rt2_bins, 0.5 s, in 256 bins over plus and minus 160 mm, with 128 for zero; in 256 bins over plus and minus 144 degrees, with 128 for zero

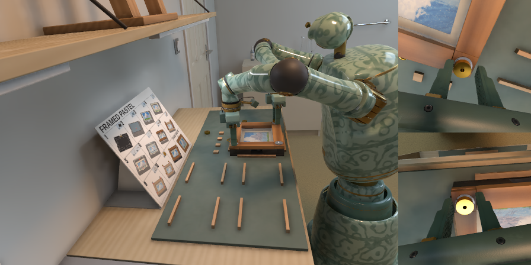R 355 -16 68, 1 1 -100, -16 99 1, 33. L 519 186 70, -1 1 -100, -13 99 1, 33. Base. Camera 414 1149 531, 22 -89 -40, -98 -19 -10

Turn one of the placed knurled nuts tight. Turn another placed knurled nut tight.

0 128 128 128 128 128 127 226 127 128 128 128 128 88 226 128 128 128
